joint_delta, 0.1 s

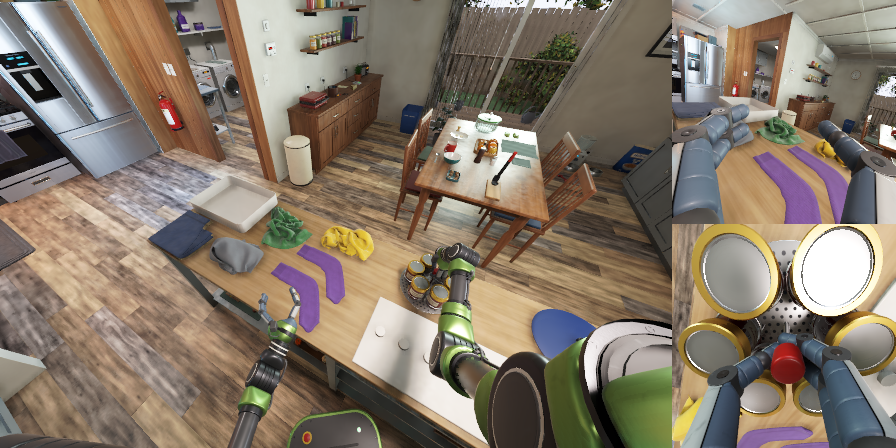R joints 32 20 74 20 -59 148, 588 -496 987, 0 1 -100, -100 8 0, 0, tips 0 -8 143, 12 3 144, -12 1 145. L joints -12 -25 97 144 -36 -57, 501 141 1113, 98 15 16, 13 -99 11, 76, tips 0 47 145, 12 -46 147, -12 -47 147. Torso joints 826. Base. Camera 120 -16 1833, 69 -8 -72, -11 -99 0

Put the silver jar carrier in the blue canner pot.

R508480639486389534500t500521487i500485491m500483490 L504498498500494500501t500500500i500500500m500500500 T501 B500500500
